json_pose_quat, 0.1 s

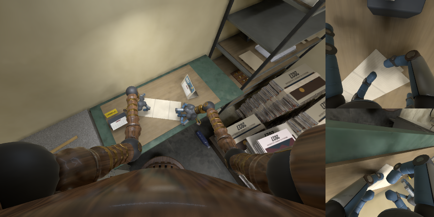R 551 -137 22, 9 66 -75, 10 74 66, 11, tips 0 4 176, 34 0 132, 0 34 132, -34 0 132. L 595 184 33, -1 -8 -100, 13 99 -9, 35, tips 0 28 163, 146 0 157, 0 -26 163, -146 0 157. Camera 95 0 1100, 44 0 -90, 0 -100 0
{"right": {"position": [0.551, -0.137, 0.022], "rotation": [0.026, 0.061, 0.933, 0.353], "gripper": 0.011, "thumb": [0.000, 0.004, 0.176], "index": [0.034, 0.000, 0.132], "middle": [0.000, 0.034, 0.132], "ring": [-0.034, 0.000, 0.132]}, "left": {"position": [0.595, 0.184, 0.033], "rotation": [0.001, -0.064, -0.997, 0.043], "gripper": 0.035, "thumb": [0.000, 0.028, 0.163], "index": [0.146, 0.000, 0.157], "middle": [0.000, -0.026, 0.163], "ring": [-0.146, 0.000, 0.157]}}

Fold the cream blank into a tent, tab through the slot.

{"right": {"position": [0.549, -0.137, 0.013], "rotation": [0.023, 0.061, 0.935, 0.347], "gripper": 0.048, "thumb": [0.000, -0.033, 0.190]}, "left": {"position": [0.595, 0.204, 0.020], "rotation": [0.002, -0.064, -0.997, 0.047], "gripper": 0.029, "thumb": [0.000, 0.025, 0.163], "middle": [0.000, -0.022, 0.163], "ring": [-0.146, 0.000, 0.158]}}
